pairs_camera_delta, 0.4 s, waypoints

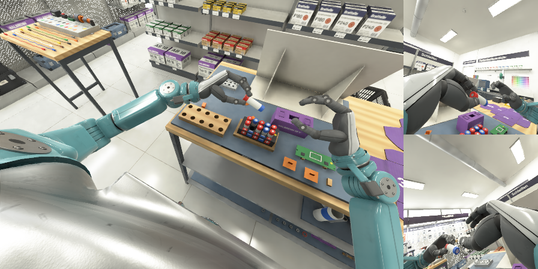R 250 -55 354, -88 -40 27, 37 -92 -15, 34, tips 15 22 124, 24 71 125, 6 71 125. L 124 -107 413, 84 54 -3, -53 83 17, 10, tips 15 -34 124, 24 -59 126, 6 -59 125. Base. Camera 477, 0 -57 -82

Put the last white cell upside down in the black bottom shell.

R: position x=+0 y=+0 z=+0 grip=+1 thumb thumb_x=+0 thumb_y=+0 thumb_z=+0 index index_x=+0 index_y=+0 index_z=+0 middle middle_x=+0 middle_y=+0 middle_z=+0 | L: position x=+35 y=+13 z=-28 rotation rx=-6.8 ry=+10.7 rz=-7.4 grip=-10 thumb thumb_x=+2 thumb_y=-13 thumb_z=-4 index index_x=-1 index_y=+7 index_z=-2 middle middle_x=+0 middle_y=+5 middle_z=-3 | base forward=+0 left=+0 turn_left=+0.0
